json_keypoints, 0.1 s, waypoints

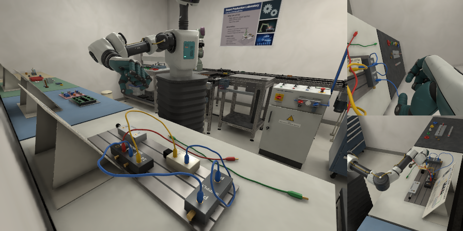R 538 -506 258, 67 -14 -73, 50 80 31, 12, tips 17 28 106, 17 66 107, 6 43 74, -10 40 66, -21 39 60. Base. Camera 1033 -638 385, -81 44 -38, 47 88 0
{"arm": {"points": [458.1, -490.3, 345.3, 530.3, -519.5, 252.6, 546.6, -493.5, 262.7], "thumb": [17.5, 27.5, 106.4], "index": [17.3, 66.3, 107.5], "middle": [6.4, 43.5, 74.1], "ring": [-9.8, 39.9, 66.0], "little": [-21.0, 38.7, 59.9]}, "base": [0.0, 0.0, 0.000]}

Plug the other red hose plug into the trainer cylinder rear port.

{"arm": {"points": [465.5, -467.9, 359.9, 531.5, -492.7, 261.4, 550.0, -468.5, 273.1], "thumb": [17.7, 27.0, 106.3], "index": [16.9, 66.9, 107.4], "middle": [5.7, 43.8, 74.0], "ring": [-10.3, 40.3, 65.1], "little": [-21.6, 39.6, 59.6]}, "base": [0.6, 0.3, 0.000]}
